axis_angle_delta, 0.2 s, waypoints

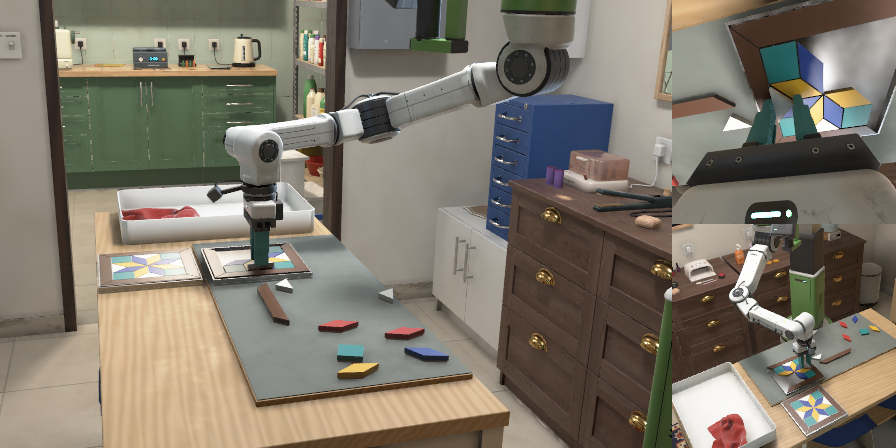R 685 394 52, 0 0 -100, 86 -50 0, 27. Base. Camera -450 1380 565, 66 -70 -28, -72 -69 2

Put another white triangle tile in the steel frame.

position: 0.0 0.1 -0.6; gripper: 2.3
